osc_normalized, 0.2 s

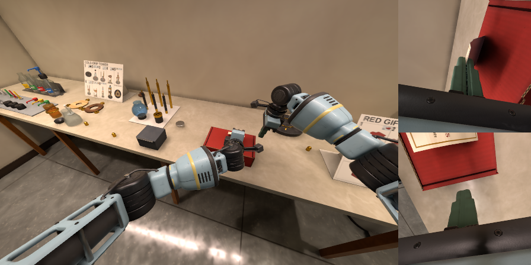R 626 -292 147, 6 8 -99, 94 -33 3, 0. L 626 -180 146, 88 -33 -34, -32 11 -94, 0. Base. Head 0 42. Camera 172 -1 570, 74 0 -67, 0 -100 0

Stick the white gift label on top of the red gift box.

[0.067, 0.265, -0.078, 0.000, 0.000, 0.000, 1.00, -0.067, 0.021, -0.114, 0.000, 0.000, 0.000, 1.00, 0.000, 0.000, 0.000, 0.000, 0.000]
